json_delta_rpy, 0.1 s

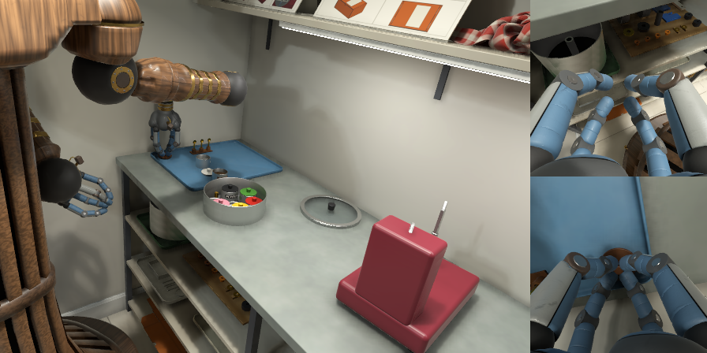R 688 80 851, 0 0 -100, -6 100 0, 10, tips 0 -15 179, 15 0 179, 0 15 179, -15 -1 179. L 350 66 763, 57 -66 -49, -32 -73 60, 29, tips 0 25 178, 24 0 178, 0 -24 178, -24 0 178. Base. Camera -539 -890 1495, 84 35 -42, 43 -89 12

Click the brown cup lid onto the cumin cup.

{"right": {"grip": 0.00}}
